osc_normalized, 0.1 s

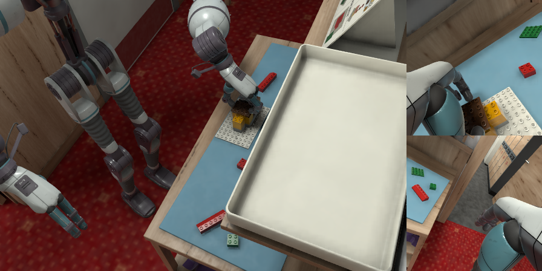R 428 -436 249, 1 1 -100, 100 1 1, 119, tips 21 -14 152, 30 130 154, 6 130 155. L 538 193 96, -1 -3 -100, -98 -17 1, 33, tips 23 -21 139, 25 -94 140, 9 -55 80. Base. Camera 1047 -470 1096, -44 40 -80, 78 62 -12

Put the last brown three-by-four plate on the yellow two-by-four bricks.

[0.000, 0.000, 0.000, 0.000, 0.000, 0.000, -1.00, 0.000, 0.000, 0.000, 0.000, 0.000, 0.000, 0.000, 0.000, 0.000, 0.000, 0.009, -0.015, -0.031, -0.009, 0.007, 0.70, 0.000, 0.000, 0.000, 0.000, 0.000, 0.000, 0.000, 0.000, 0.000, 0.000, 0.000, 0.000]
